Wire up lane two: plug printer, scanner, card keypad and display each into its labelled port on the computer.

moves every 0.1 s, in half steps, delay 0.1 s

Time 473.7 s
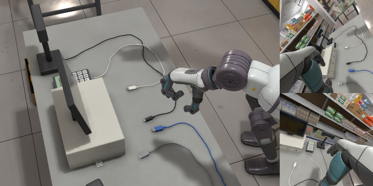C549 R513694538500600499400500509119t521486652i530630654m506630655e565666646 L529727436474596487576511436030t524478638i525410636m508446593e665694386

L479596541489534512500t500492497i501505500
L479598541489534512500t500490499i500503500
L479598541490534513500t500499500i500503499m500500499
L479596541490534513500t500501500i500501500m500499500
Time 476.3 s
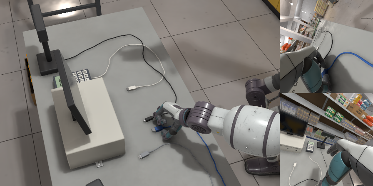C549 R514694538500600499400500509119t521486652i530630654m506630655e565666646 L519787454450586490531507405014t523466632i526417635m508446593e648709385

hold
Li500504501
Li500504501
Lt501499500i501505500
Lt501498500i501505500
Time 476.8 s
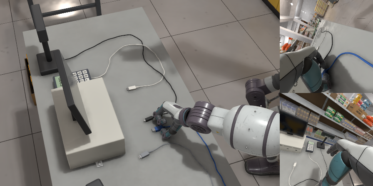C549 R514694538500600499400500509119t521486652i530630654m506630655e565666646 L519787454450586490531507405007t523462633i526422635m508446593e648709385

Lt501496500i501505500
Lt501500500i500502500
Lt501498499i500503499m500500498
Lt501494497i501507497m500501496
Lt502490496i502510495
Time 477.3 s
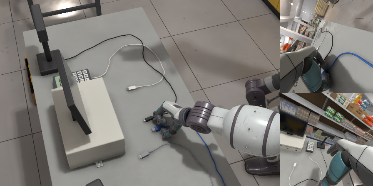C549 R514694538500600499400500509119t521486652i530630654m506630655e565666646 L519787455450586490531507405004t524460633i527426635m508446592e648709385

Lm500500496
Lt501490496i502510496m500500496
Lm500500496
Lm500500496
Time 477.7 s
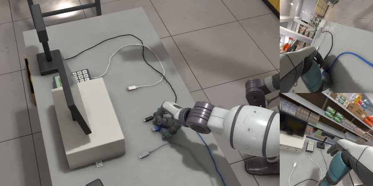C549 R514694538500600499400500509119t521486652i530630654m506630655e565666646 L519787455450586490531507405002t524459632i527427634m508446587e648709385

L501504498m500500496
L501484498
L499460502m501500496
L488434516t502492497i501508496
